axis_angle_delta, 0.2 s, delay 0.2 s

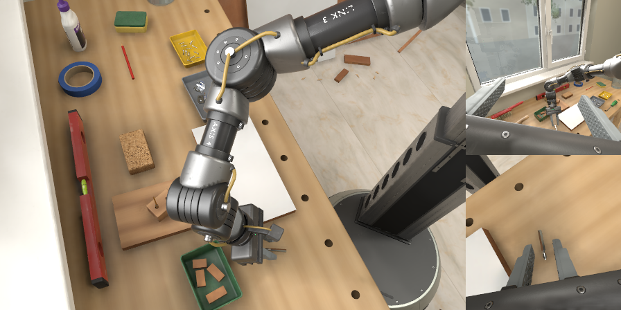R 399 -403 909, -20 54 -82, 94 35 0, 29. L 382 25 1453, 18 -98 -7, -95 -16 -27, 110. Camera 656 -409 1710, -47 -17 -86, -40 92 3

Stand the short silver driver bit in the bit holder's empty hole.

right position: -0.2 -0.3 -1.0; rotation: 0.02 -0.01 1.00 0.9; gripper: 1.4
left position: 0.0 0.0 0.0
